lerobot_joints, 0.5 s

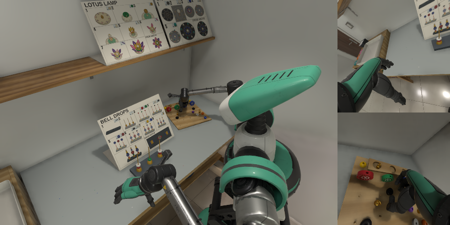R joints 81 79 -88 83 50 -70 91, 496 -606 31, 1 0 -100, 26 -97 1, 20, tips 17 22 107, 17 72 108, 7 43 74, -10 40 66, -21 39 60. L joints 51 98 -26 136 81 -71 45, 415 299 231, -1 0 -100, -100 0 1, 96, tips 15 12 123, 21 -106 124, 4 -106 125, -13 -107 122, -28 -104 102. Torso joints 223. Base. Camera 180 654 883, 26 -78 -56, -95 -31 0
{"right_j1.pos": 81.0, "right_j2.pos": 79.0, "right_j3.pos": -88.0, "right_j4.pos": 82.9, "right_j5.pos": 49.5, "right_j6.pos": -70.4, "right_j7.pos": 91.5, "right_grip.pos": 21, "right_thumb_x.pos": 16.6, "right_thumb_y.pos": 22.1, "right_thumb_z.pos": 106.8, "right_index_x.pos": 16.8, "right_index_y.pos": 71.9, "right_index_z.pos": 107.6, "right_middle_x.pos": 6.6, "right_middle_y.pos": 43.1, "right_middle_z.pos": 74.3, "right_ring_x.pos": -9.9, "right_ring_y.pos": 40.0, "right_ring_z.pos": 65.8, "right_little_x.pos": -21.1, "right_little_y.pos": 39.3, "right_little_z.pos": 59.5, "left_j1.pos": 50.8, "left_j2.pos": 98.0, "left_j3.pos": -25.7, "left_j4.pos": 136.1, "left_j5.pos": 80.8, "left_j6.pos": -70.6, "left_j7.pos": 45.4, "left_grip.pos": 100, "left_thumb_x.pos": 15.1, "left_thumb_y.pos": 12.0, "left_thumb_z.pos": 123.1, "left_index_x.pos": 21.1, "left_index_y.pos": -105.7, "left_index_z.pos": 124.2, "left_middle_x.pos": 4.0, "left_middle_y.pos": -106.2, "left_middle_z.pos": 125.3, "left_ring_x.pos": -12.5, "left_ring_y.pos": -106.9, "left_ring_z.pos": 121.6, "left_little_x.pos": -28.1, "left_little_y.pos": -104.4, "left_little_z.pos": 102.2, "t1.pos": 222.9, "forward.pos": 0.0, "left.pos": 0.0, "turn_left.pos": 0.0}

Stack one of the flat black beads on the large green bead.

{"right_j1.pos": 79.6, "right_j2.pos": 78.2, "right_j3.pos": -88.5, "right_j4.pos": 82.1, "right_j5.pos": 49.0, "right_j6.pos": -68.9, "right_j7.pos": 92.7, "right_grip.pos": 21, "right_thumb_x.pos": 15.8, "right_thumb_y.pos": 21.7, "right_thumb_z.pos": 106.7, "right_index_x.pos": 17.2, "right_index_y.pos": 71.5, "right_index_z.pos": 107.5, "right_middle_x.pos": 6.6, "right_middle_y.pos": 43.4, "right_middle_z.pos": 73.8, "right_ring_x.pos": -10.0, "right_ring_y.pos": 39.6, "right_ring_z.pos": 65.6, "right_little_x.pos": -21.6, "right_little_y.pos": 39.2, "right_little_z.pos": 59.8, "left_j1.pos": 50.8, "left_j2.pos": 98.0, "left_j3.pos": -25.7, "left_j4.pos": 136.1, "left_j5.pos": 80.8, "left_j6.pos": -70.6, "left_j7.pos": 45.4, "left_grip.pos": 100, "left_thumb_x.pos": 15.1, "left_thumb_y.pos": 12.0, "left_thumb_z.pos": 123.1, "left_index_x.pos": 21.1, "left_index_y.pos": -105.7, "left_index_z.pos": 124.2, "left_middle_x.pos": 4.0, "left_middle_y.pos": -106.2, "left_middle_z.pos": 125.3, "left_ring_x.pos": -12.5, "left_ring_y.pos": -106.9, "left_ring_z.pos": 121.6, "left_little_x.pos": -28.1, "left_little_y.pos": -104.4, "left_little_z.pos": 102.2, "t1.pos": 222.9, "forward.pos": 0.0, "left.pos": 0.0, "turn_left.pos": 0.0}
